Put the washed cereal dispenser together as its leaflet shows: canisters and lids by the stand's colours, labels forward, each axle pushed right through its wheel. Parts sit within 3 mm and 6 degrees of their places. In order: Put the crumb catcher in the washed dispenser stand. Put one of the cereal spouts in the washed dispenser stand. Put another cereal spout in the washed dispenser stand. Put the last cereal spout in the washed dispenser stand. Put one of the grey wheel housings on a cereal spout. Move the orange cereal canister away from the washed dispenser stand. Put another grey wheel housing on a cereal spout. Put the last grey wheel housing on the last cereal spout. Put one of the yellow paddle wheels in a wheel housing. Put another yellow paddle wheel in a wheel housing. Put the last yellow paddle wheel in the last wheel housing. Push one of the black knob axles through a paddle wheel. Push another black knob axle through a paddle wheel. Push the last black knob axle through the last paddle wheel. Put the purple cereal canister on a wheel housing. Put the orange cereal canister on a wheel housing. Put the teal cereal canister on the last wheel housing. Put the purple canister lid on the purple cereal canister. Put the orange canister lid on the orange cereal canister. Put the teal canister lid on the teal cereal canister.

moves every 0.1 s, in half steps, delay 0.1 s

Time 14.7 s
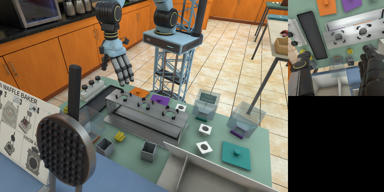C538 R466606434500600500572500431153t500408676i530590678m500590678r470590678e500469522

hold
R486510504499498498500t500503500i500497500m500497500r500497500
R468524511496496493500t500507500i500493500m500493500r500493500
R449540518495494491500t500510500i500490500m500490500r500490500
R442546522493494489500t500510500i500490500m500490500r500490500
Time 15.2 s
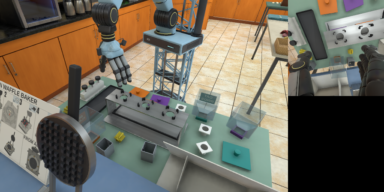C538 R460610436504600498574496433145t500414677i530583679m500583679r470583679e494471522

R444548521494492491500t500509499i500490499m500490499r500490499
R442550524494492491500t500508499i500490499m500490499r500490499
R440550524494492491500t500507500i500489500m500489500r500489500
R440550524494492491500t500506500i500489500m500489500r500489500
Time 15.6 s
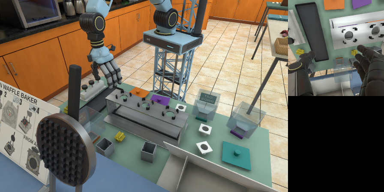C538 R450619440509599495577490437124t500424676i530571678m500571678r470571678e485476523

R441548526494492491500t500507500i500489500m500489500r500489500
R441548528494492491500t500508500i500489500m500489500r500489500
R442548530494492491500t500508499i500489500m500489500r500489500
R444550530494492491500t500509499i500489500m500489500r500489500
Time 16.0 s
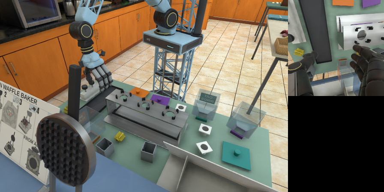C538 R438629445516598492580482442104t500431676i530558678m500558678r470558678e471483526

R444550530494494493500t500510500i500488500m500488500r500488500
R444548530492494494500t500510500i500488500m500488500r500488500
R442548530492494494500t500511500i500488500m500488500r500488500
R444548532494492491500t500510500i500488500m500488500r500488500
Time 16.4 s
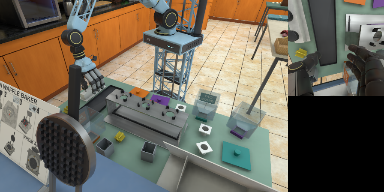C538 R427639451522597488581475447079t500442676i530544678m500544678r470544678e458492530

R446550529494492493500t500510500i500488500m500488500r500488500
R446552531494494493500t500510500i500488500m500488500r500488500
R452554528494496493500t500511500i500488500m500488500r500488500
R461554523494496493500t500512500i500488500m500488500r500488500
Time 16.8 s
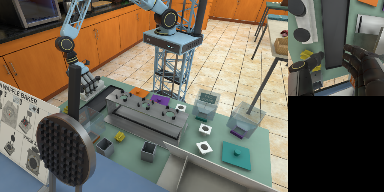C538 R414651458528595485582468453051t500455676i530528678m500528678r470528678e443507537

R477548515495496497500t500512500i500490500m500490500r500490500
R489536507t500512500i500495500m500495500r500495500
R498522501t500512500i500497500m500497500r500497500
R502514499t500512500
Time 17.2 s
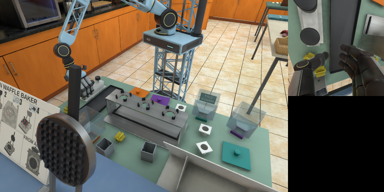C538 R411659460530594484583466455028t500468676i530519678m500519678r470519678e438514539

R500508500
Rt500505498i500496499m500496499r500496499
Rt500501500i500499500m500499500r500499500
Rt500504500
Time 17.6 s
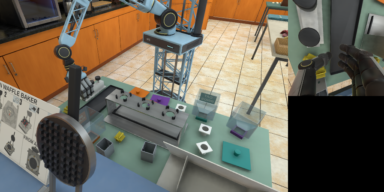C538 R411660460530594484583466455018t500476675i530517678m500517678r470517678e438514538

Rt500504499i500499499m500499499r500499499
Rt500511496i500495498m500495498r500495498
Rt500501500i500501500m500501500r500501500
R502512499t500501500i500500501m500500501r500500501
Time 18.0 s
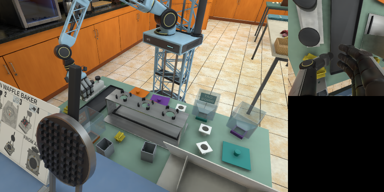C538 R411660460530594484583466455009t500483674i530515677m500515677r470515677e438514538

R502532499t500504499i500499500m500499500r500499500e492520488
R501550498499500498500t500498502i500502501m500502501r500502501e488534485
R501556498
R502554501
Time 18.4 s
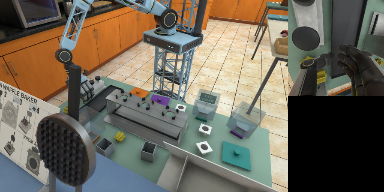C538 R411669459531594484582465455012t500481675i530517678m500517678r470517678e436520536

R501546502
R500530500
R500514500
hold
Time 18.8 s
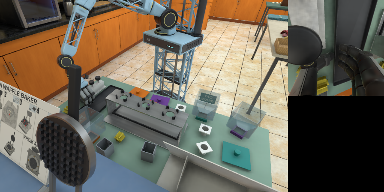C538 R411674459530594483582466455011t500483675i530518678m500518678r470518678e434524535

Rt500496502
Rt500496502i500499500m500499500r500499500
Rt500500502i500496500m500496500r500496500
Rt500502502i500495500m500495500r500495500
Rt500502501i500495500m500495500r500495500
Rt500497501i500494500m500494500r500494500
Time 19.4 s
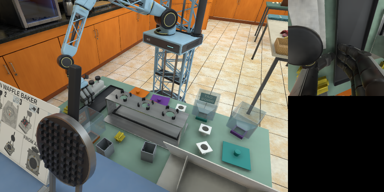C538 R411675459530594484583466455003t500487675i530513678m500513678r470513678e434524535

Ri500494500m500494500r500494500
Rt500498501i500498499m500498499r500499499
Rt500507498i500497498m500497498r500497498
Rt500514495i500494497m500494497r500494497
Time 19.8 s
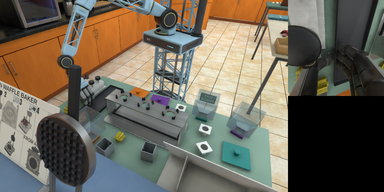C538 R411675459530594483583466455001t500486674i530510678m500510678r470510678e434524535

Rt500519492i500491496m500491496r500490496
Rt500517492m500490496
Ri500490496r500489496
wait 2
R502474499
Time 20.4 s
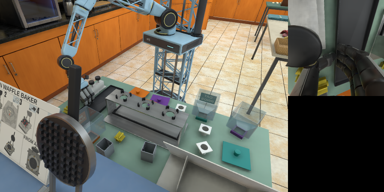C538 R411675459530594483582466455000t500489674i530510678m500510678r470510678e434525535

R502442501502502499500
R501404504504506501500
R505384509510512499500
R511374511515524500500
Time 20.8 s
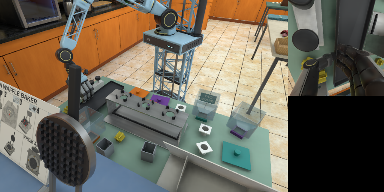C538 R412659460529595485581468451000t500489674i530511678m500510678r470510678e440512537

R523376517520536499500
R539384523522548498500
R552394525523556500500
R569406527523560500500
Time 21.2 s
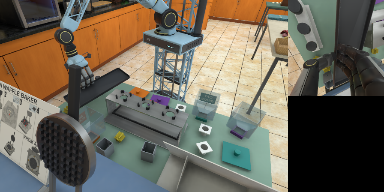C538 R417638464525596489564475428000t500489674i530511678m500510678r470510678e452496537

R583418525523564502500
R598434525521566503500
R608446525518566504500
R618460524514564505500
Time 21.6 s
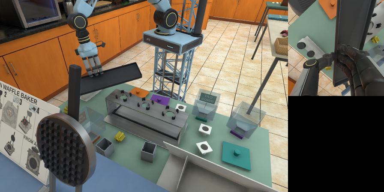C538 R438621470518598493520490402000t500489674i530511678m500510678r470510678e480472536

R622470521512562505500
R625482516510558506500i500488494m500489495
R624492514506554507500
R623504512502546506500
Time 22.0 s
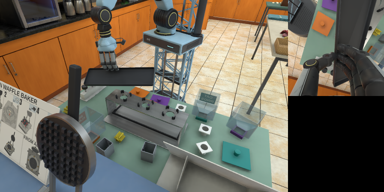C538 R463617474510599493478496403000t500489674i530510678m500510678r470510678e502461538

R620510509500540506500
R613518505498532507500
R603524499496524507500
R593530498494516508500
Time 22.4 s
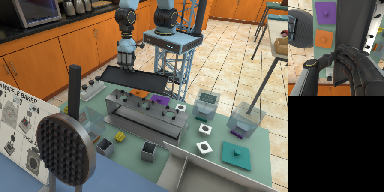C538 R486621475502600490455492411000t500489674i530510678m500510678r470510678e516457539

R582532497493508506500
R575536494493502506500
R566536492493500506500
R558540493494500508500
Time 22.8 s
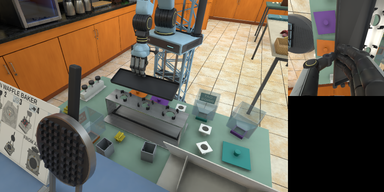C538 R501629473497599486453486413000t500489674i530510678m500510678r470510678e523458533

R547542491492500508500
R545544490491500506500
R541548489491500506500
R539566490489500507500
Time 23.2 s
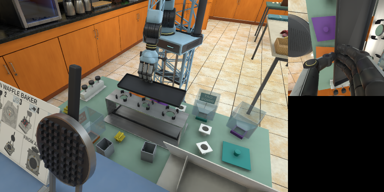C538 R510637471492598482453480414000t500489674i530510678m500510678r470510678e529460525

R536584486488500509500e544560395
R521588480486500510500e544572387
R507580473484500510500e538576394
R488566456482500509500e521574409
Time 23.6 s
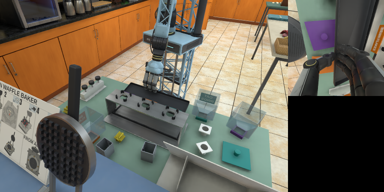C538 R516655467485595473455469416000t500489674i530510678m500510678r470510678e540475500

R472556433482500509500e506570424
R467542424484500509500e496560441
R467534430487500506500i500490495e492548455
R477522454e492534469
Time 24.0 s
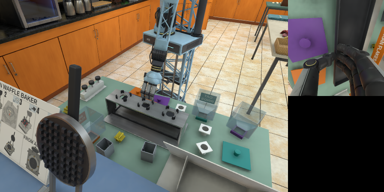C538 R510665453480591464457459420000t500489674i530510678m500510678r470510678e540488487

R488514480496500501500e493520481
R497508497e497510490
R498506501e498508494
R498506501e497506497
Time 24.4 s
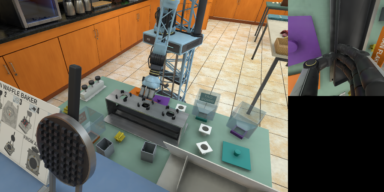C538 R508668450480591463457458420000t500489674i530510678m500510678r470510678e540491484

Re497504497
R501502502498500501500
hold
R500502500
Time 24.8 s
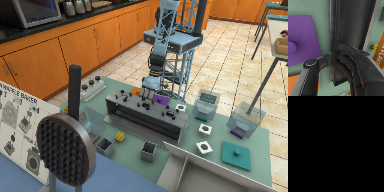C538 R508668450479590463457457420000t500489674i530510678m500510678r470510678e540492483

hold
hold
hold
hold
R501500502
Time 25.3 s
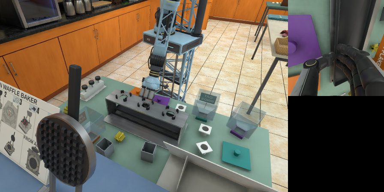C538 R508669450479590462457457420000t500489674i530510678m500510678r470510678e540492483

R502504501498500499500
R505508503497500497500
R505508503497500497500
R505510503497500497500
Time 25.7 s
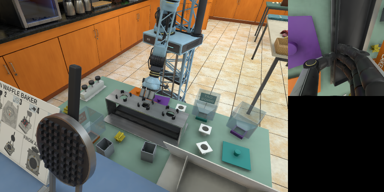C538 R509670450480590462457457421000t500489674i530510678m500510678r470510678e539493482

R505510503497500495500
R501506504497500497500
R493502506
R491500506
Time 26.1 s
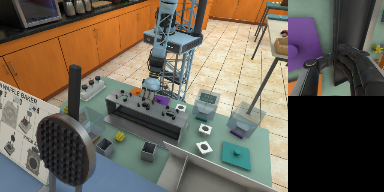C538 R509671451482590460456457422000t500489674i530510678m500510678r470510678e535494481

R491500505
R491498505
R493498504
R491498505
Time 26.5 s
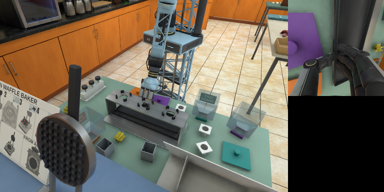C538 R508672452482590460456457422000t500489674i530510678m500510678r470510678e534495481

R500498500
hold
Rt500515493i500490496r500489494
hold
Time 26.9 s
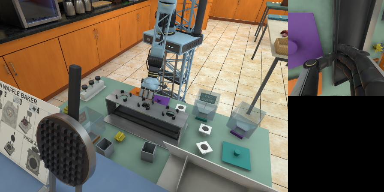C538 R508671452482590460456457422000t500489674i530510678m500510678r470510678e534494481

hold
hold
hold
R502502499501500502500
R504504499501500504500
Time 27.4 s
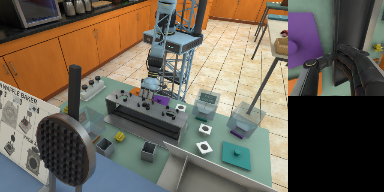C538 R508672452482590460456457421000t500489674i530510678m500510678r470510678e534495481

R504504499502502506500
R501504498502502506500
R499502496
R496500493
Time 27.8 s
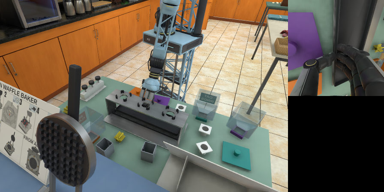C538 R508673451479590462457456421000t500489674i530510678m500510678r470510678e539496480

R494500491
R493500489
R493500489
R495498491
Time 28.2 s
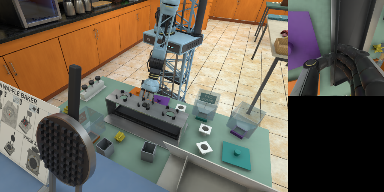C538 R507673449479590462457456421000t500489674i530510678m500510678r470510678e538496480

R496500493
R496500493
R496500493
R496498493
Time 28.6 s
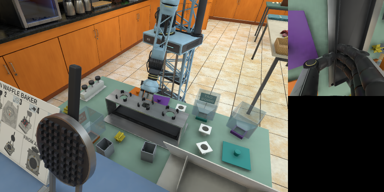C538 R506673447479590462457456421000t500489674i530510678m500510678r470511678e537496480

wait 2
Rt500512495i500492497m500492497r500491497
Rt500504498i500497499m500497499r500497499
R499496496t500499500i500501500m500501500r500501500
hold
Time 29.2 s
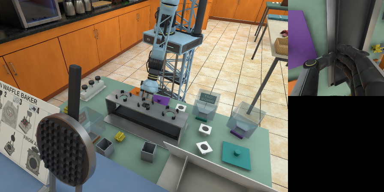C538 R506673447479590462457457421000t500488674i530510678m500511678r470511678e537496480

R499496498i500501500m500501500
R498492499t500500499i500501500m500501500r500501500
R500474500t500498500i500503500m500503500r500503500
R505454503502500499500t500500499i500501500m500501500r500501500
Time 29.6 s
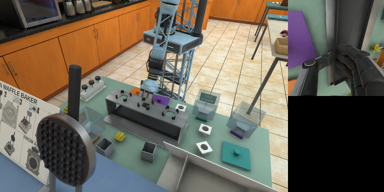C538 R506671447479590462457456421003t500486675i530512678m500512678r470512678e538495480

R525432516509500495500t500497500i500505500m500504500r500505500
R548418531518498491500t500492501i500508500m500508500r500508500
R565410541524498487500t500488501i500512500m500512500r500511500
R570412543525500487500t500486501i500513500m500513500r500512500
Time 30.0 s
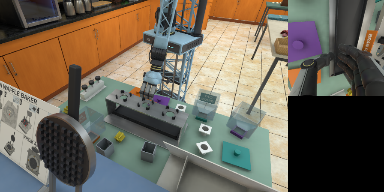C538 R512657451483593469456464418013t500481675i530518678m500518678r470518678e540482492

R562426537522500488500t500486501i500512500m500512500r500512500
R549444526516500491500t500486500i500512500m500512500r500512500
R527470516t500487500i500512500m500512500r500512500
hold
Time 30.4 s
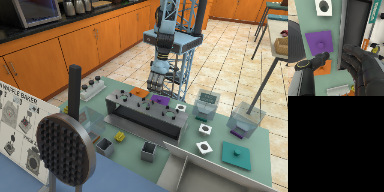C538 R524643458489598481454478414048t500464676i530534678m500534678r470534678e546467511

Rr500505500
hold
Ri500501500m500501500r500501500
Rt500493503i500511502m500507502r500511502
Rt500477505i500531502m500522504r500531502
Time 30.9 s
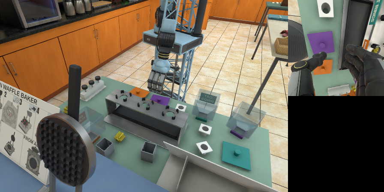C538 R524643458490598481454479414057t500459676i530539678m500539678r470539678e546467511

Rt500462503i500559495m500539502r500559495
Rt500460499i500568482m500540498r500568482
Rt500467496i500546483m500529496r500547483
Rt500484497i500528482m500516497r500529482
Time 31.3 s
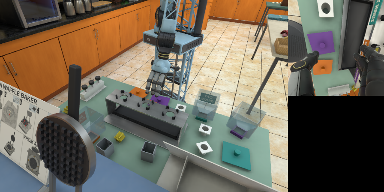C538 R524643458490598481454479414136t500421680i530606671m500580681r470605671e546468511

Rt500490497i500511491m500507498
Rt500496498i500509493r500507494
R502498499502498499500t500498498m500499499r500503497
R514484492506486498500t500504499m500495500
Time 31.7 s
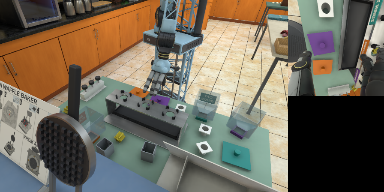C538 R524643459490598482454479414153t500408677i530623658m500590678r470623658e546467511

R531470483510470499500t500507499m500492500
R548466470513460501500t500509499m500491500
R559472459515454500500t500510500m500490500
R565482449515452500500t500510500m500490500
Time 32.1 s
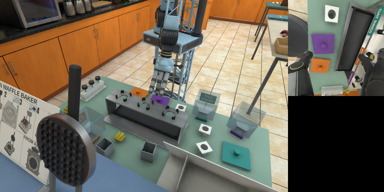C538 R532637454493599487474485405140t500417676i530624657m500580678r470621660e546466514

R564490445514452498500t500508500m500489500
R565496441514454496500t500506500m500489500
R564502437513454494500t500506500m500489500
R563508433513452494500t500506500m500489500
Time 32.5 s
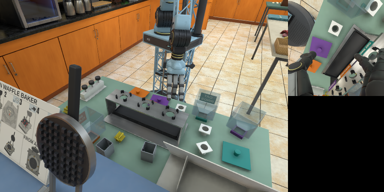C538 R544635445496600494504494400120t500425676i530625657m500569678r470621660e546468510

R564512431512452492500t500507500m500489500
R564516431510454491500t500508500m500489500
R562520431510454491500t500509500m500489500
R562526431510454489500t500509500m500495500
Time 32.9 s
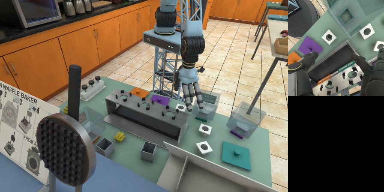C538 R559638429501600504541503409097t500434676i530625657m500554678r470621660e543480495

R562530431510456489500t500509500m500495500
R561534434507458488500t500509500
R562538438507458488500t500509500
R560544440507458488500t500499500m500497500
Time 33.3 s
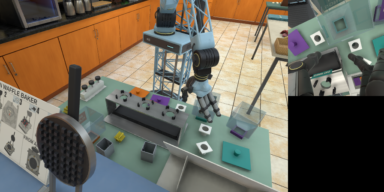C538 R570643417505599511565505424083t500442676i530625657m500548678r470621660e541490484

R559548443507460486500t500505499i500496503m500487498r500502498
R553546452505464486500t500501499i500500499m500501500r500504496
R544544463505470488500t500504499i500501499m500503500r500504496
R528534480502482491500t500503500
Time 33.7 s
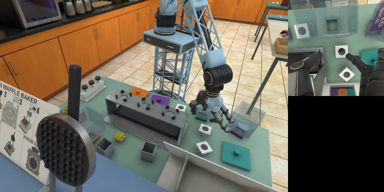C538 R582653406509598519584502447071t500447676i530622659m500541677r470620661e540508471

R511524493501494496500r500503497
R498512501
R498508501t500501500r500503497
R500506500r500503497
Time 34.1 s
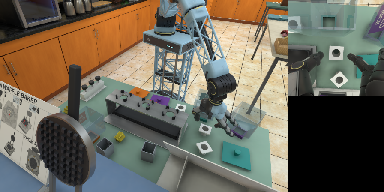C538 R586658403511597522589500453074t500450676i530625657m500547678r470619662e540516467

Rr500503497
Rr500506494
hold
hold
R500514500
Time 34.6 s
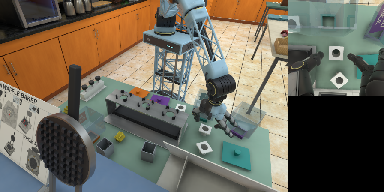C538 R586659403511597521588500453074t500450676i530625657m500547678r470618662e540516467

R499528498
R499538498
R499538498t500502500m500498500
R500532500
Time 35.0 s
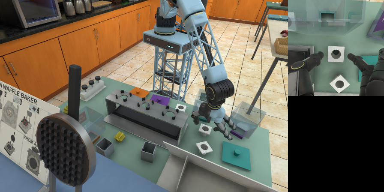C538 R586665403511597522588500453074t500450676i530625657m500547678r470619662e541519465

R501528502t500508500i500496504m500489499r500504497
R500514500t500503500i500500501m500499500r500506495
Rt500506499i500498501m500492499r500504496
Rt500499500i500501499m500504501r500503497
